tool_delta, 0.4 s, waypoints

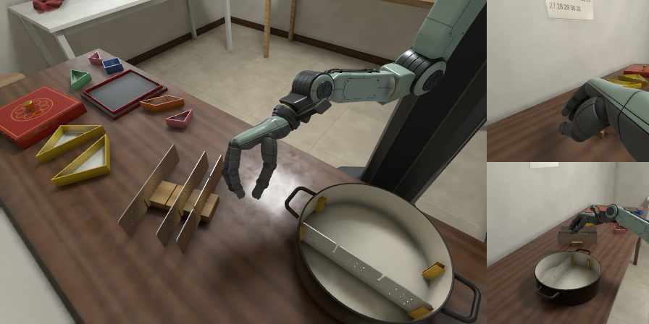R -2 435 309, -11 69 -72, -99 -16 -1, 14, tips 19 40 149, 28 73 150, 6 73 150, -17 74 145. Base. Camera 596, -2 75 67, 100 3 0

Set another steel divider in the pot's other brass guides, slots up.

R434603488466492538499t500500500i500500500m500499500 B500500500
